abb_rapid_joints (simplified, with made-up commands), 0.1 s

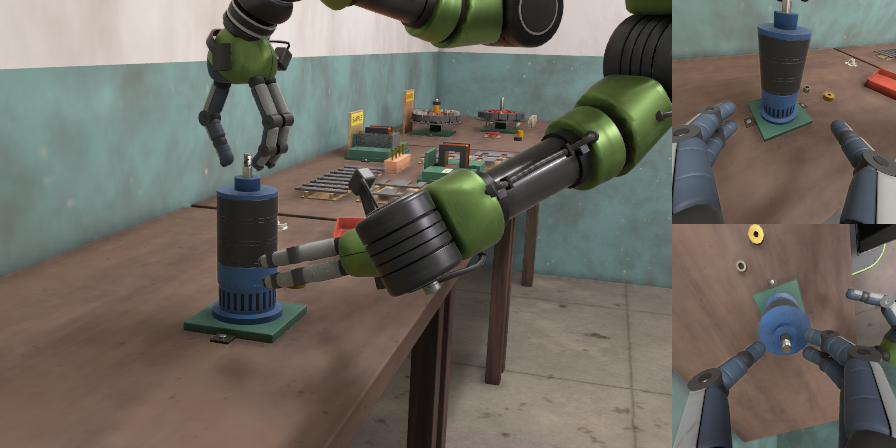R joints -47 28 75 -33 -85 -120, 514 170 215, -5 1 -100, -96 26 5, 40, tips 0 -29 146, 12 28 146, -12 28 147. L joints 44 -14 83 65 -109 -16, 405 227 105, 80 -50 -34, -53 -85 0, 105, tips 0 62 146, 12 -60 147, -12 -60 147. Torso joints 771. Base. Camera 136 1079 357, 27 -94 -23, -96 -28 2
T_ROB_R: MoveAbsJ [-47.4,28.2,75.1,-32.9,-85.0,-119.8], v10, fine, tool0;
T_ROB_R: g_MoveTo 40.1;
T_ROB_R: Set_thumb [0.0,-29.1,145.5];
T_ROB_R: Set_index [11.5,28.1,146.5];
T_ROB_R: Set_middle [-11.5,28.0,146.6];
T_ROB_L: MoveAbsJ [43.9,-13.7,82.8,64.8,-108.9,-15.7], v10, fine, tool0;
T_ROB_L: g_MoveTo 104.7;
T_ROB_L: Set_thumb [0.0,61.8,145.7];
T_ROB_L: Set_index [11.5,-60.0,146.8];
T_ROB_L: Set_middle [-11.5,-60.0,146.8];
Set_torso [770.7];
Set_base [0.0,0.0,0.0];

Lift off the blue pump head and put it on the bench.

T_ROB_R: MoveAbsJ [-47.4,27.7,72.4,-33.1,-82.1,-117.9], v150, fine, tool0;
T_ROB_R: g_MoveTo 30.3;
T_ROB_R: Set_thumb [0.0,-24.7,145.5];
T_ROB_R: Set_index [11.5,23.6,146.5];
T_ROB_R: Set_middle [-11.5,23.5,146.6];
T_ROB_L: MoveAbsJ [43.9,-13.7,82.8,64.7,-109.0,-15.8], v10, fine, tool0;
T_ROB_L: g_MoveTo 104.8;
T_ROB_L: Set_thumb [0.0,61.4,146.1];
T_ROB_L: Set_index [11.5,-60.4,146.8];
T_ROB_L: Set_middle [-11.5,-60.4,146.8];
